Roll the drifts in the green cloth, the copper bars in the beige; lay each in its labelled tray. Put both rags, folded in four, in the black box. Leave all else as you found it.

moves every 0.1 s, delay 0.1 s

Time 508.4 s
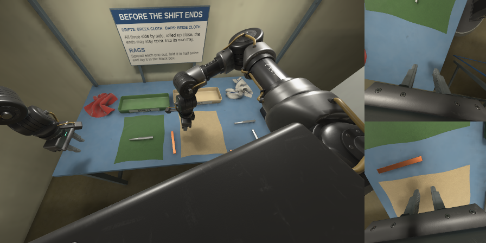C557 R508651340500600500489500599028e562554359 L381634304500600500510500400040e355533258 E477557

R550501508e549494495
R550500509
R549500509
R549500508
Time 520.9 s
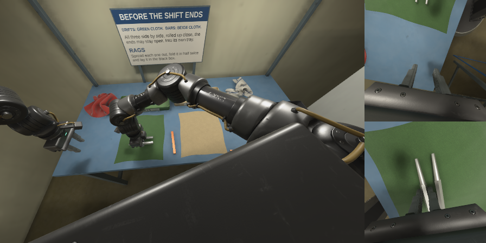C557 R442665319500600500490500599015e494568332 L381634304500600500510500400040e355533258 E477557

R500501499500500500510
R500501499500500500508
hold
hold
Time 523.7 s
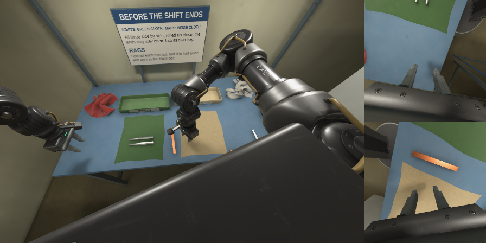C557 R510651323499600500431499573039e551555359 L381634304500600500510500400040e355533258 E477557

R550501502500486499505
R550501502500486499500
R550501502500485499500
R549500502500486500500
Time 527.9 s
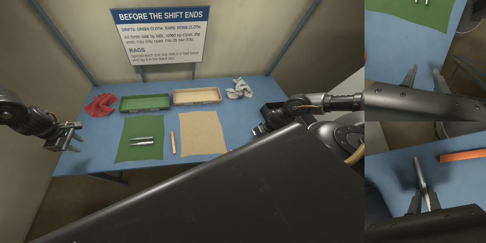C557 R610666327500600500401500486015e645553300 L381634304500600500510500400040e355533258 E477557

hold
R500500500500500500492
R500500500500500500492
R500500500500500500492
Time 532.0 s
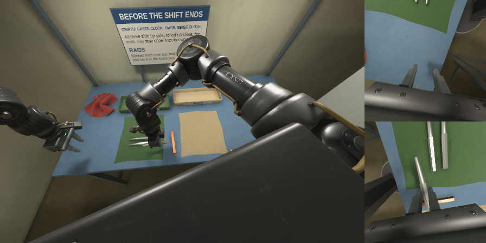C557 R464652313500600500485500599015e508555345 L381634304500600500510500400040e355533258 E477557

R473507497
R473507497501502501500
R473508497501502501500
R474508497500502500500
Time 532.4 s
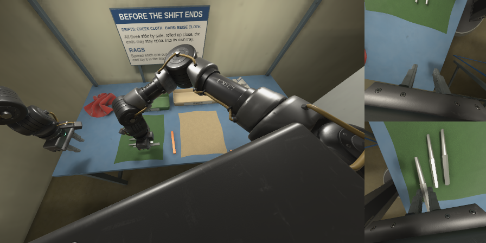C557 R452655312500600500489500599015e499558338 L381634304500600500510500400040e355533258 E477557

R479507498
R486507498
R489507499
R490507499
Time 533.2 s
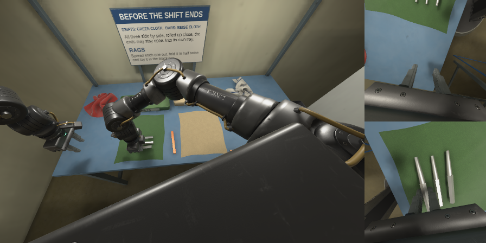C557 R443662311500600500490500599015e492564331 L381634304500600500510500400040e355533258 E477557

R500509500
R500509499
hold
hold
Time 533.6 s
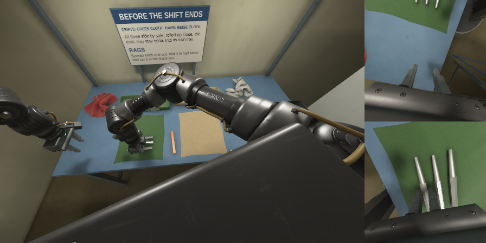C557 R443665311500600500490500599015e492566330 L381634304500600500510500400040e355533258 E477557

R501500501500501500500
hold
R500500500500500500505
hold
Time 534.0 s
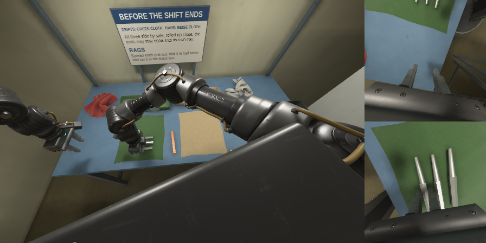C557 R443665311500600500490500600015e492567330 L381634304500600500510500400040e355533258 E477557

R500500500500500500510
R501500500500500500508
hold
hold
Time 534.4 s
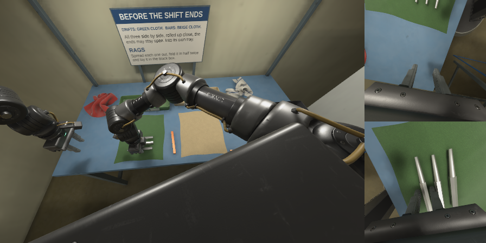C557 R443665311500600500490500600023e492566331 L381634304500600500510500400040e355533258 E477557

R500499500
R500495500
R500489500
R500487500
R500487500500500500521
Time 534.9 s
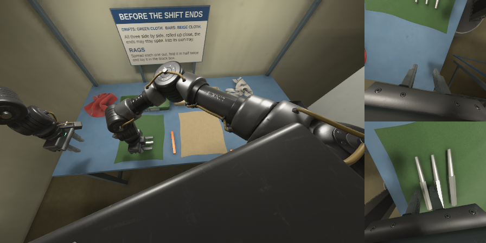C557 R443662311500600500490500600023e493564332 L381634304500600500510500400040e355533258 E477557

R500491504
R500496508500500500540
R500499510500500500539
R500500510500500500540
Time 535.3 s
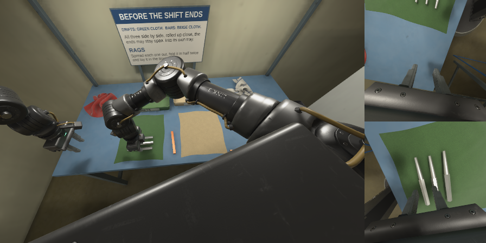C557 R443659313500600500490500600049e493562333 L381634304500600500510500400040e355533258 E477557

R500499510500500500532
R500499510500500500540
R499499510
R500500509
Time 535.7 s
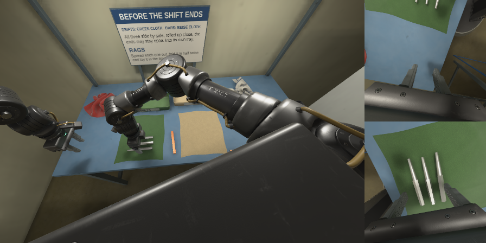C557 R443658317500600500490500599106e494561334 L381634304500600500510500400040e355533258 E477557

R500502506
R500505502
R500509500
R500512499
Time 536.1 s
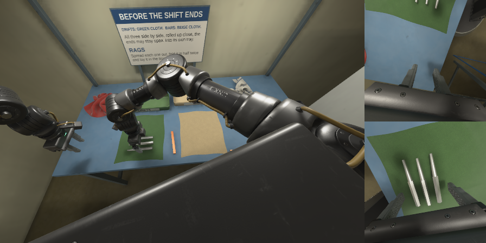C557 R442659319500600500490500599110e494563333 L381634304500600500510500400040e355533258 E477557

R500513499
R500512500500500500492
R500508501
R500504502500500500484
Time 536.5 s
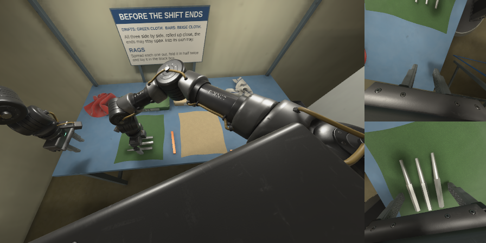C557 R442664319501600500490500599110e494566332 L381634304500600500510500400040e355533258 E477557

R501501502
R501500502500500500492
R500500502
R500500502500500500492
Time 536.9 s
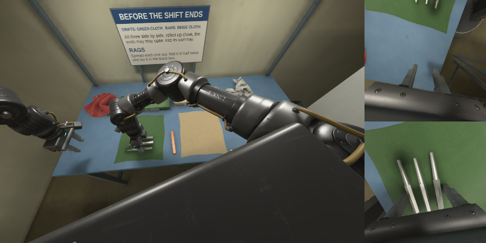C557 R442665320500600500490500599086e494566332 L381634304500600500510500400040e355533258 E477557

R500500502
R500500502500500500492
R500500502
R500500502500500500492
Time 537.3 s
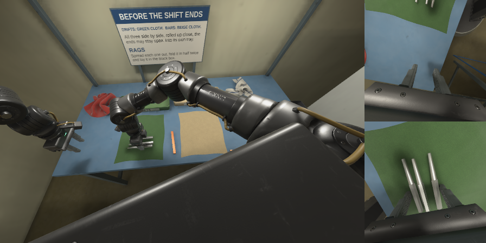C557 R442665321501600500490500599070e494566332 L381634304500600500510500400040e355533258 E477557

R500501502
R500501502501501501492
R500500502
R500500502500500500500
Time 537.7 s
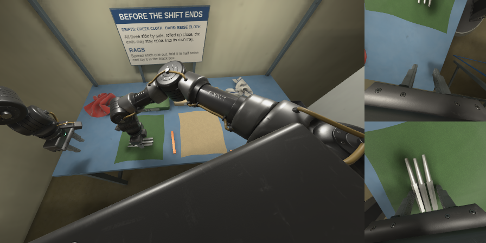C557 R442665322500600500491500600054e495566333 L381634304500600500510500400040e355533258 E477557

hold
hold
hold
hold
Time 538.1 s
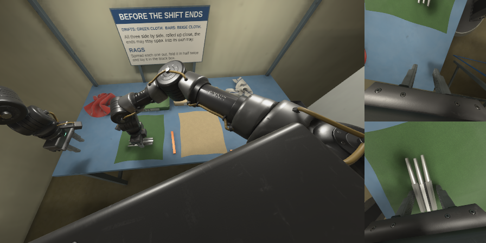C557 R442665322500600500490500600054e494566333 L381634304500600500510500400040e355533258 E477557

R500500500500500500510
hold
hold
hold
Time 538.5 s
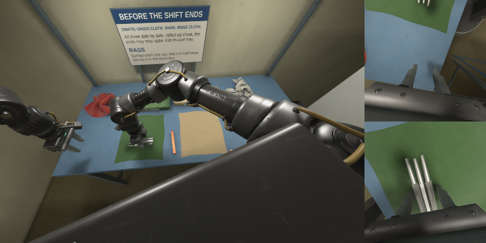C557 R442665322500600500490500600064e494566333 L381634304500600500510500400040e355533258 E477557

hold
R501496500 L507505499
R502491500 L517512497
R502487500 L523516496
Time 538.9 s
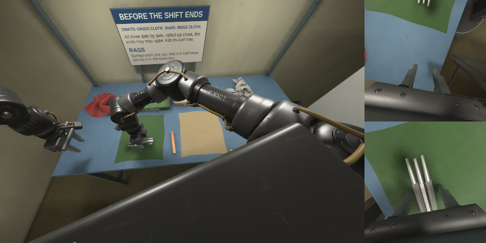C557 R442663322500600500490500600064e495565333 L383635303500600500510500400040e356535259 E477557

R502486500500500500489 L525517497500500500496
R507489493 L528519496
R516495482500500500477 L533521496500500500493e512515521
R522498476 L535523496e514515523
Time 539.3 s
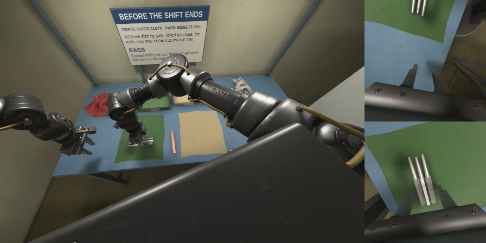C557 R445658320500600500490500600046e497562336 L394643302499600500510500400033e360541267 E477557

R523499474500500500489 L536524496500500500497e516516524
R523499475 L536524495
R522499475499500500497 L536523495500500499497
R519502480 L529520496
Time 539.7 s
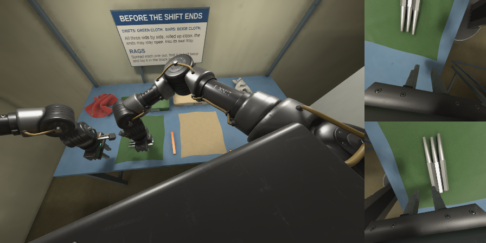C557 R454660309500600501490499600027e501565338 L409655300500600500510500400027e367551277 E477557

R514506487 L519515498
R510509491 L513513498
R509509492 L511512498
R506506494e499503500 L508508498
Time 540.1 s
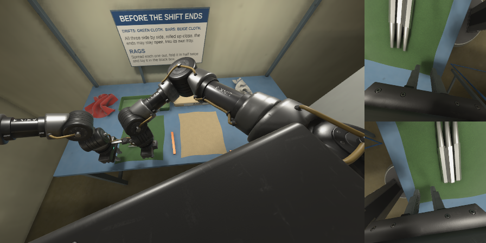C557 R460662304500600500490500600027e502568339 L417661299500600500510500400027e371557281 E477557

R503503497500500499497e498500500 L503503499500500500497
Re498498500
hold
L500501500
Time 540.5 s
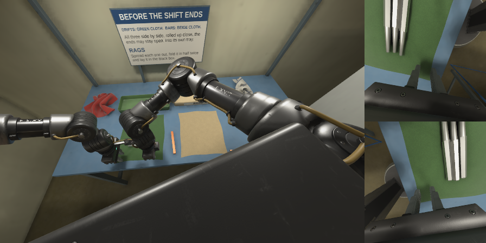C557 R461661303500600500490500600024e502566339 L419661299500600500510500400024e372556281 E477557

hold
hold
hold
R500503499 L500502500
R500505498 L500505500
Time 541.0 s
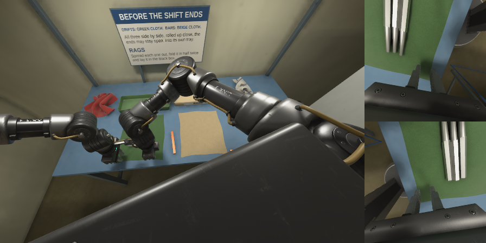C557 R461661303501600500490500600024e502566339 L419661299500600500510500400024e372556281 E477557

R501506498 L500507499
R501506498 L500506499e503502502
R501507498 L501506499
R500506498 L501506499
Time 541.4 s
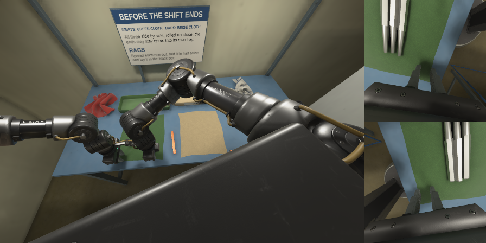C557 R461664302500600500491500600024e501568338 L419663299500600500510500400024e373558282 E477557

R500506498 L500506499
R500506498 L500506499
L500504500
hold
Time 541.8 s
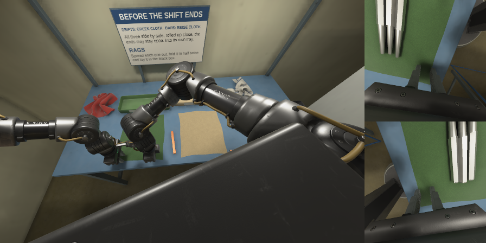C557 R461666301501600500490500600024e501570337 L419666298500600500510500400024e373559282 E477557

R501502500
hold
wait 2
R500502501500500500496 L500501501500500500496
R500502502500500500490 L500501502500500500490
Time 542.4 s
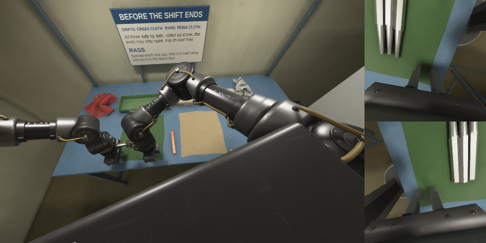C557 R461666301500600500490500600020e501570338 L419666298500600500510500400023e373559282 E477557

L500501502500500500490
R500502503500500500497 L500501502500500500497
L500501503
R500502503500500500497 L500501503500500500497
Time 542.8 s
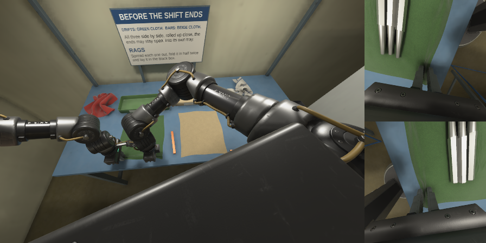C557 R461666302500600500490500600011e502570338 L419666299500600500510500400011e373559282 E477557

R500502503
R500502503501500500497 L499501502500500500497
R500502503 L499501503
R500502502500500500500
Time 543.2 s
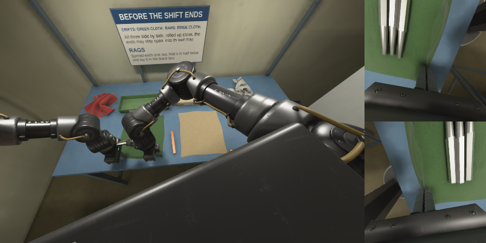C557 R461666303500600500490500600002e502570338 L418666300500600500510500400002e373559282 E477557

R499502503 L500501502
L500501503
R500502502
hold
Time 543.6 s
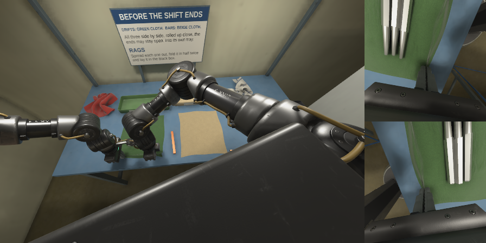C557 R461666303500600500490500600002e502570338 L418666301500600500510500400002e373559282 E477557

hold
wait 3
R500497504 L500496502
R499492506 L500491504
R499489507 L499489505
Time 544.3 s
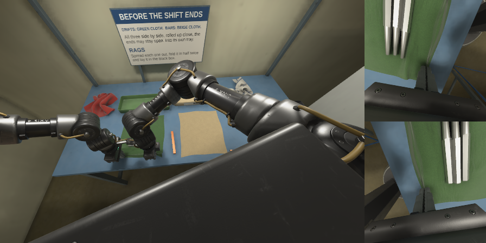C557 R461664305500600500490500600002e503568339 L419664302500600500510500400002e374558282 E477557

R500489507 L500489505
R500489508499500500500 L500490507499500500500
R499490509498500500500 L500490509498500500500
R499491509497500500500 L499491509497500500500
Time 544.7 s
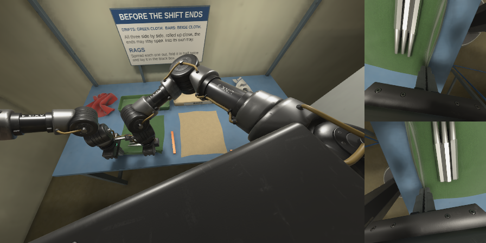C557 R461659308500600498490502600002e505565341 L418659305500600498510498400002e374554284 E477557

R499491509497500500500 L499491509497500500500
R500491509497500499500 L499491509497500500500
R499491509496500499500 L499491509497500500500
R499494511496500500500 L499494510496500500500
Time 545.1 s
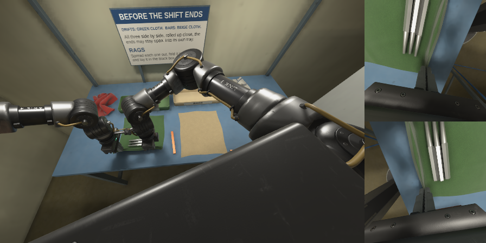C557 R460655312501600493490507599002e507562344 L418655308500600494510494401002e376551285 E477557

R499497513496500500500 L499497511495500499500
R499499515495500499500 L499499512495500499500
R499499514495500499500e504495503 L499499512496500500500
R498498514496500500500 L499498512496500500500
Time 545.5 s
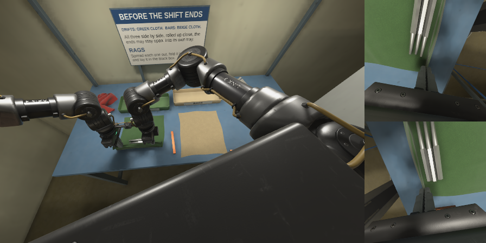C557 R460654318502599487490513599002e510560345 L417654313501599487510487401002e380550288 E477557

R498498513495500500500 L499498511495500500500
R499502513494500500500 L500502511494500499500
R499507513493500500500 L499507513492500499500
R499509513492500499500 L498509514492500500500
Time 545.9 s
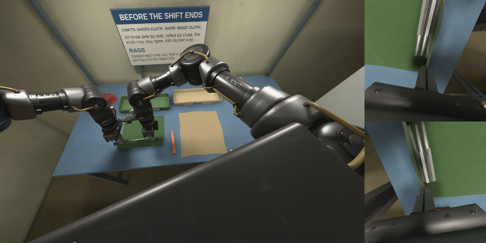C557 R459655324502598478490522597002e512561347 L417655319502598478510478403002e386552293 E477557

R499509513492500499500 L499509512492500500500
R499509510493500500500 L499509509493500499500
R500509506494500500500 L499510506494500499500
R500510504494500499500 L499510504494500500500
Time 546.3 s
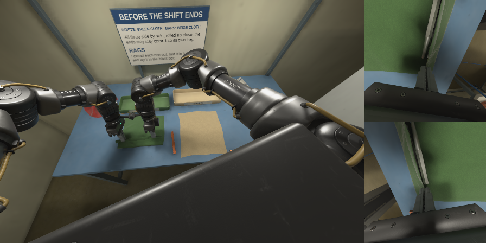C557 R459659328503595468490532594002e511564345 L416659323503595468509467406002e396556298 E477557

R500509504495500499500 L500509504495500500500
R500506503497500499500 L501506504
L500503502499500500500
hold
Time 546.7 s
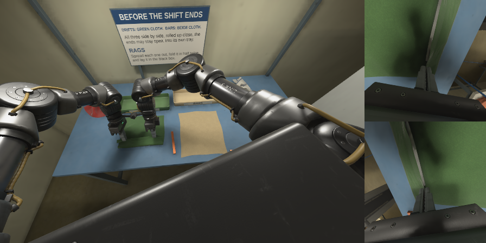C557 R459662329504593463491537592002e509567343 L416661324504593463509463408002e402560300 E477557

hold
L500500499
R500500501500500500507 L500500500500500500507
R500501502 L500500502
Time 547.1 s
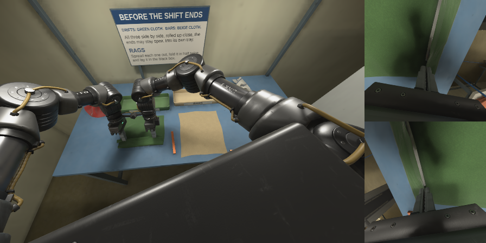C557 R459661329504593463491537592002e509566344 L416661324504593463509463408002e402560301 E477557

R500501503500500500514 L500500503500500500514
R500500503 L500500503
R499500504500500500508 L500500504500500500508
R499500504 L500501504
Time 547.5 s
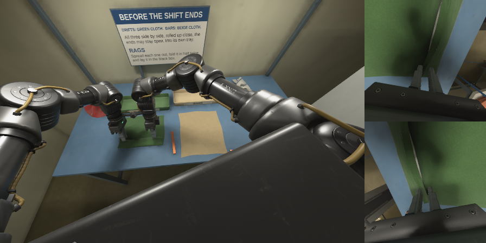C557 R458661331504593463491537592024e508566343 L416661325504593463509463408024e404560301 E477557

R500500504 L499500504
R500496508502500501500 L499496508502500500500
R499491512504500501500 L499491512504500501500
R499488514505500500500 L499488514505500501500
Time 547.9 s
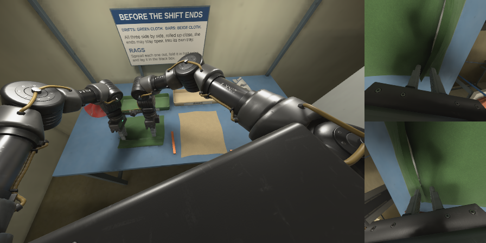C557 R458660334503594465491535593024e509564344 L416659329503594465509465407024e405559302 E477557

R499489512504500500500 L499489512504500500500
R499494507 L499494507503500500500
R499498503501500500500 L499498503
hold
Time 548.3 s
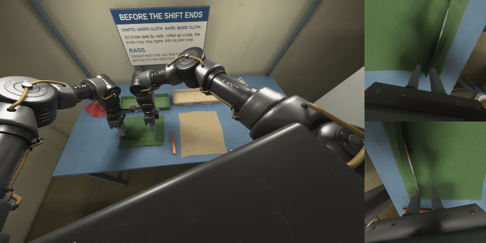C557 R458656338503595469491531595024e509562344 L415656332503595470509469405024e404556302 E477557

hold
R499502513506500501500 L499501514505500501500
R498502527512500501500 L498502529511500501500
R497502534514500502500 L498503536514500501500
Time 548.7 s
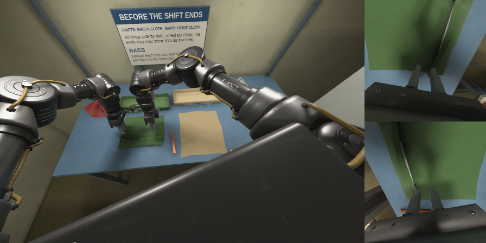C557 R457657343503597477490523597024e508561345 L415656338502597477510477403024e404556302 E477557

R497503534514500502500 L496503536515500501500
R497503534514500501500 L496503535515500502500
R496502532513500501500 L496502533514500502500
R497504526509500501500 L498504526509500501500
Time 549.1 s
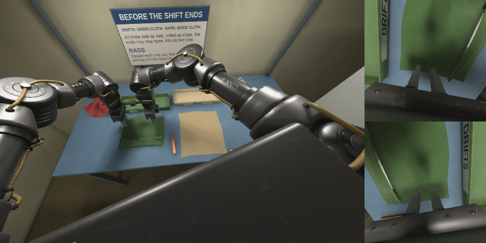C557 R456658357501600497490503599024e507559344 L413658353500600497510497401024e404557302 E477557

R499507518 L498508519
R499510515 L499510516
R499509514 L500509514e527521505
R499505508 L500505509e519516502
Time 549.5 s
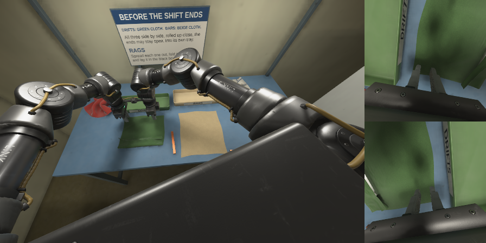C557 R455661364500600500490500600024e504563341 L413661360500600500510500400024e413564303 E477557

hold
hold
L500500499
R500501500500500500497 L500501500500500500497
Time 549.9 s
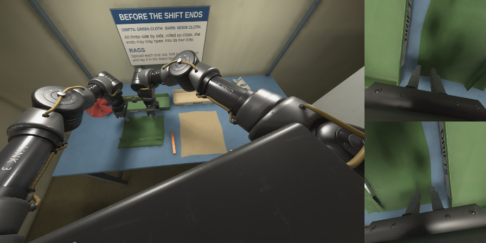C557 R455661365500600500490500599024e504563341 L413661361500600500510500400024e415566304 E477557

R500504502 L500504503
R500507502500500500494 L500507506500500500494
R500508503 L499508507
R500507503 L500507507
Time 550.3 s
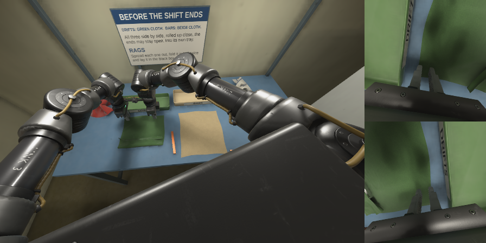C557 R455663366500600500490500599018e503565340 L412663363500600500510500400018e421570304 E477557

R500506502 L500505505
R500505500 L500505502
R500505500 L499505500
R500505499 L500505500
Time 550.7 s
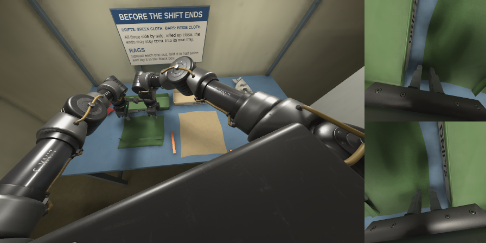C557 R455666367500600500490500599018e502567339 L412665364500600500510500400018e425574304 E477557

L500503500
R500501500500500500496 L500502500500500500496
R500501499 L500501499
R500501498500500500492 L500501498500500500491
